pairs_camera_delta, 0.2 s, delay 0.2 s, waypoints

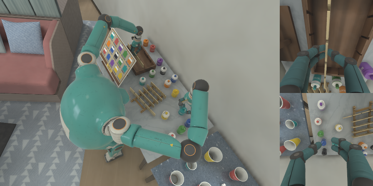R 267 95 984, -9 53 84, -48 -77 43, 25, tips 0 -21 145, 12 20 147, -12 20 147. L -41 -357 1497, -14 57 81, 88 -31 37, 0, tips 0 9 145, 12 -7 146, -12 -7 146. Base. Camera 1970, 9 -52 -85

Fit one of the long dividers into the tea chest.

R: position x=+0 y=+0 z=+1 rotation rx=+0.7 ry=+0.2 rz=+0.0 grip=+1 thumb thumb_x=+0 thumb_y=-1 thumb_z=-1 index index_x=+0 index_y=+0 index_z=+0 middle middle_x=+0 middle_y=+0 middle_z=+0 | L: position x=+1 y=+4 z=+10 thumb thumb_x=+0 thumb_y=-23 thumb_z=-14 index index_x=+0 index_y=+18 index_z=-9 middle middle_x=+0 middle_y=+18 middle_z=-9
